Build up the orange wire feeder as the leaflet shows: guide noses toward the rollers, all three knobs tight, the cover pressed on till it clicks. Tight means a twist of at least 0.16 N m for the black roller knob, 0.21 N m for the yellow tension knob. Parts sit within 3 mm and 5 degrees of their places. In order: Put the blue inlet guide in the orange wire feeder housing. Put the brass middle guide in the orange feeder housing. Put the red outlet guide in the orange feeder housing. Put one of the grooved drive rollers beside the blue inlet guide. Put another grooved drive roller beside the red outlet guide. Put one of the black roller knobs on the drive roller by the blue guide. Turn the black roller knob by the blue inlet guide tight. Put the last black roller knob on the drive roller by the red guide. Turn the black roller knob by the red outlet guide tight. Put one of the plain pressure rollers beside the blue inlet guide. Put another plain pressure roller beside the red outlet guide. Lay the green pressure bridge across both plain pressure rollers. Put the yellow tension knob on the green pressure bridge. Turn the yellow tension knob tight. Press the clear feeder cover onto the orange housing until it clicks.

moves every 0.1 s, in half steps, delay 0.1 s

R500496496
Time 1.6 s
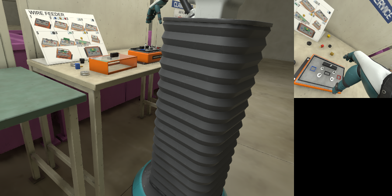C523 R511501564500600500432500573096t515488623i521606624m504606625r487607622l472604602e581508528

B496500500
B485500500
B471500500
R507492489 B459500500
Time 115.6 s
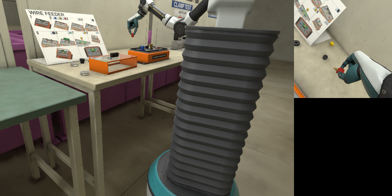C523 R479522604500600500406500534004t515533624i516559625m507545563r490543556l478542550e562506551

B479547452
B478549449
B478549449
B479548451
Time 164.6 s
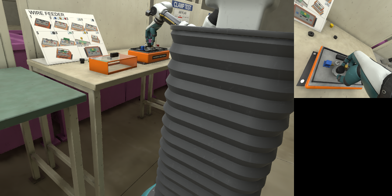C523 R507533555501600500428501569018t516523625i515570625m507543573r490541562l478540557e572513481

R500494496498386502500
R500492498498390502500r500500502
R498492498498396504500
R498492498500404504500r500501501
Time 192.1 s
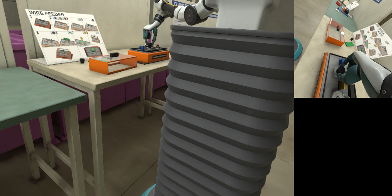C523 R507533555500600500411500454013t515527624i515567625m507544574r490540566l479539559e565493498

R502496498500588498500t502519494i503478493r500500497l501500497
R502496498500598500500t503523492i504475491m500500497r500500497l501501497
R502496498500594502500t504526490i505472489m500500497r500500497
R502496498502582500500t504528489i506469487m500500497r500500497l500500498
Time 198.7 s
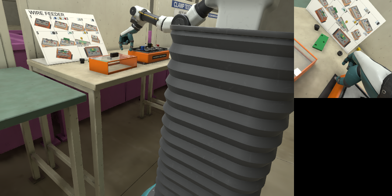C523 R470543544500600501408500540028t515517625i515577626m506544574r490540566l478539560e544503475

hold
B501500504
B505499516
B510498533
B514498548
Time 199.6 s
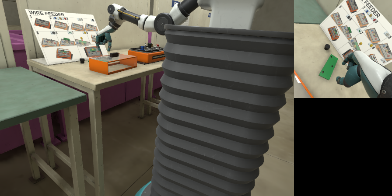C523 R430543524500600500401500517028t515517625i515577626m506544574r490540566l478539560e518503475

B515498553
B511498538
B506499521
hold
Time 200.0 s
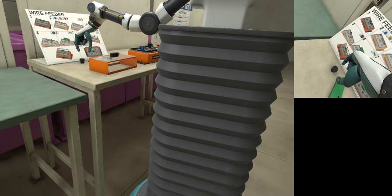C523 R412543511500600501400500505028t515517625i515577626m506544574r490540566l478539560e506503472

hold
hold
hold
hold
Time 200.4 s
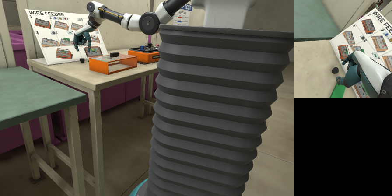C523 R413543511500600501400500505028t515517625i515577626m506544574r490540566l478539560e506503472

hold
hold
hold
hold
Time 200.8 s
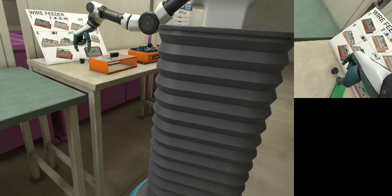C523 R413543511500600501400500505028t515517625i515577626m506544574r490540566l478539560e506503472

hold
R496516496
R493536493500498500500
R495546492
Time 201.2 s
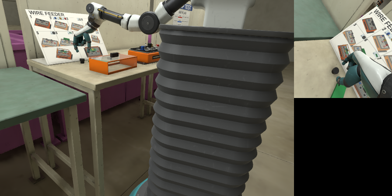C523 R412547510500600500400500505028t515517625i515577626m506544574r490540566l478539560e505503472

R499542494
R500534496500500500500
R502524498
R500510498
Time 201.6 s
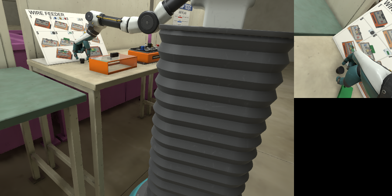C523 R411555510500600500400500504028t515517625i515577626m506544574r490540566l478539560e505502472

hold
hold
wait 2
Rt500505500i500494500
hold
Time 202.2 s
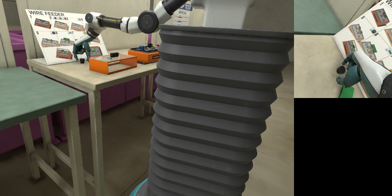C523 R411556510500600500400500504024t515519625i515574626m506544574r490540566l478539560e504502472

Rt500505500i500494500
Rt500505500i500494500
Rt500505500i500494500
Rt500505500i500494500
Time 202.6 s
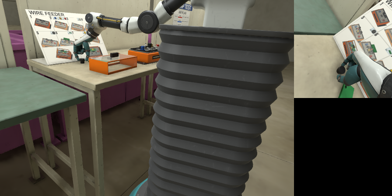C523 R411556510500600500400500504016t515525625i515567626m506544574r490540566l478539560e505502472

Rt500505500i500494500
Rt500501499i500497499
Rt501507498i501492497m500500499r500501499l501501499
Rt501514496i502486495m500500497r500500497l501500497
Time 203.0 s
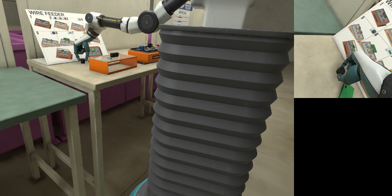C523 R411556510500600500400500504013t515526624i515564625m506544574r490540566l479539559e505502472

Rt502519495i503483495l501500497
Rm500500497r500500497l501500497
R502492498m500500497r500500497l501500497
R502472498m500500497r500500497
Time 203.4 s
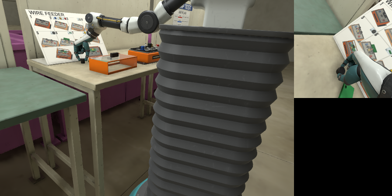C523 R411555510500600500400500504012t515527624i516564626m507544569r490540562l480539555e505502472

R504450498500496500500m500500497r500500497l500500498
R516434503500484500500
R527430510500472500500m500500497r500501497l500501498
R535436515500466500500
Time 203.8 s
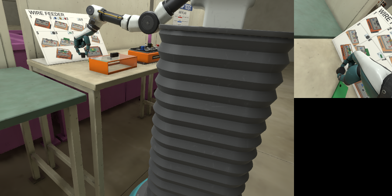C523 R414544511500600501400500494012t515527624i516564626m507544567r490540559l479540553e506503475

R535450517500464500500m500500497l500501498
R535460517498462500500
R535464517498462500500m500501498r499501499l500501499
R537464515500462500500
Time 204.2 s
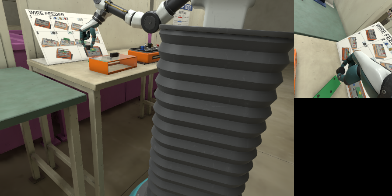C523 R421535515500600500405500468012t515527624i516564626m507545564r490541557l479541551e509501483

R537466515500462500500
R537468515500462500500r500502499l500501500
R537470515498462498500
R535468517498462498500
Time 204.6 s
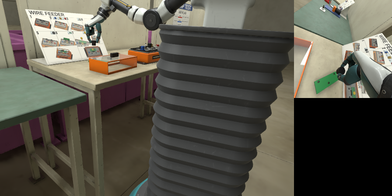C523 R428530519500600500417500444012t515527624i516564626m507545563r490543556l478542551e510497490

R535466515500462500500
R535468515500462500500
R537470515500462500500
R535470515500464500500
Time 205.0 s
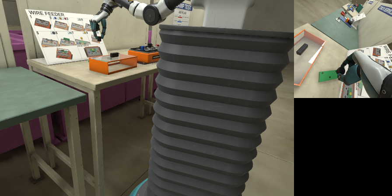C523 R436523523499600500439500421012t515527624i516564626m507545563r490543556l478542551e510491496

R533472513500466498500
R525474508500472498500
R520480506500480500500
R512488503500490500500
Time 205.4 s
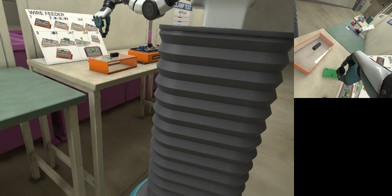C523 R441519526499600500454500411012t515527624i516564626m507545563r490543556l478542551e509486499

hold
hold
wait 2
B500500499
B497496492
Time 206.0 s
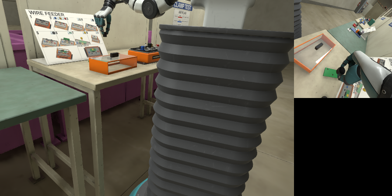C523 R441519526500600500454500411012t515527624i516564626m507545563r490543556l478542551e508485499

B491489480
B485482466
B480476454
B477472446
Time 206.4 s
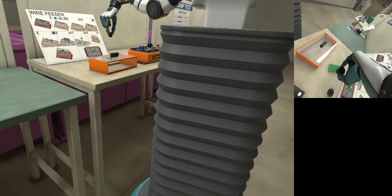C523 R455519537500600500448500415012t515527624i516564626m507545563r490543556l478542551e526485508

B475470442
Rt503517495 B474470441
B475472444
R497494492500500500500 B479476452
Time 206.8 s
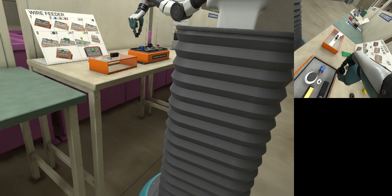C523 R500519563500600500432500426012t516527624i516564626m507545563r490543556l478542551e558485519

B484481463
B490488476
hold
R494500495
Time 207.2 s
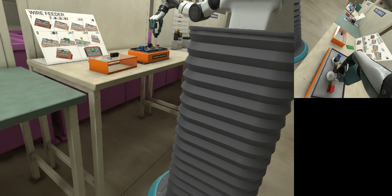C523 R519519570499600500427499432012t517528624i516564626m507545563r490543556l478542551e572485522

hold
hold
hold
hold
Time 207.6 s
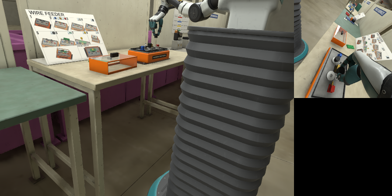C523 R517519570500600500427500432012t517528624i516564626m507545563r490543556l478542551e572485522

hold
hold
hold
R502512496
